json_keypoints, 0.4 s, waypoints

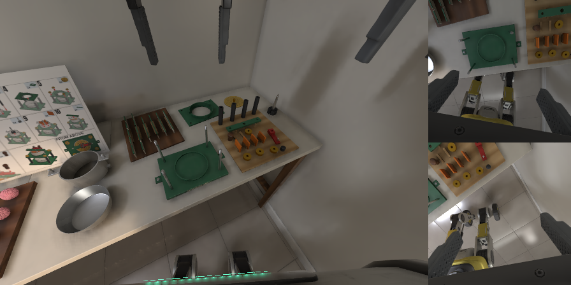R 348 -309 1219, 0 0 -100, 0 -100 0, 110. L 403 26 1203, 0 0 -100, 0 -100 0, 110. Base. Camera 118 -5 1292, 66 -4 -75, -6 -100 0
{"right": {"points": [348.4, -309.4, 1338.5, 348.3, -244.4, 1218.5, 348.3, -374.4, 1218.5]}, "left": {"points": [403.0, 26.0, 1322.7, 403.0, -39.0, 1202.7, 403.0, 91.0, 1202.7]}, "base": [0.0, 0.0, 0.000]}

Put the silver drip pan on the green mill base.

{"right": {"points": [348.7, -308.8, 1339.2, 348.7, -243.7, 1219.3, 348.7, -373.7, 1219.2]}, "left": {"points": [402.8, 25.8, 1322.8, 402.8, -39.2, 1202.9, 402.8, 90.8, 1202.8]}, "base": [17.4, 1.6, 0.226]}
